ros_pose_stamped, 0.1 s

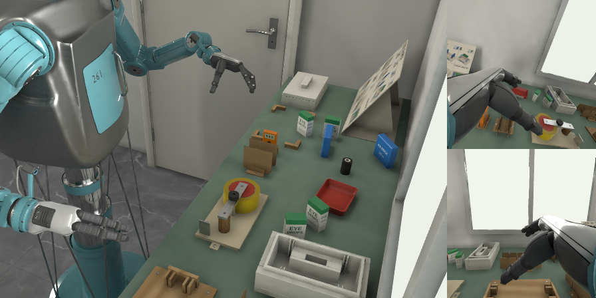R 288 -441 264, 69 43 -58, 71 -55 43, 96, tips 15 -12 123, 21 106 124, 4 106 125. L 449 163 283, 15 -83 -53, -99 -12 -10, 96, tips 15 12 123, 21 -106 124, 4 -106 125. Base. Camera 581 -1002 846, -11 82 -56, 99 14 2
right_pose: {position: {x: 0.2884, y: -0.4410, z: 0.2638}, orientation: {x: 0.753, y: 0.472, z: 0.458, w: 0.001}}
right_gripper: {position: 0.0960}
right_thumb: {thumb_x: 0.0150, thumb_y: -0.0120, thumb_z: 0.1231}
right_index: {index_x: 0.0212, index_y: 0.1056, index_z: 0.1243}
right_middle: {middle_x: 0.0040, middle_y: 0.1063, middle_z: 0.1253}
left_pose: {position: {x: 0.4491, y: 0.1631, z: 0.2828}, orientation: {x: 0.639, y: -0.597, z: 0.389, w: 0.288}}
left_gripper: {position: 0.0960}
left_thumb: {thumb_x: 0.0151, thumb_y: 0.0119, thumb_z: 0.1231}
left_index: {index_x: 0.0212, index_y: -0.1056, index_z: 0.1243}
left_middle: {middle_x: 0.0041, middle_y: -0.1062, middle_z: 0.1253}
base: {forward: 0.0000, left: 0.0000, turn_left: 0.000}

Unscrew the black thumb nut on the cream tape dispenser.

right_pose: {position: {x: 0.2894, y: -0.4414, z: 0.2634}, orientation: {x: 0.754, y: 0.472, z: 0.458, w: 0.001}}
left_pose: {position: {x: 0.4499, y: 0.1628, z: 0.2826}, orientation: {x: 0.639, y: -0.597, z: 0.389, w: 0.289}}
base: {forward: 0.0299, left: 0.0335, turn_left: -0.102}
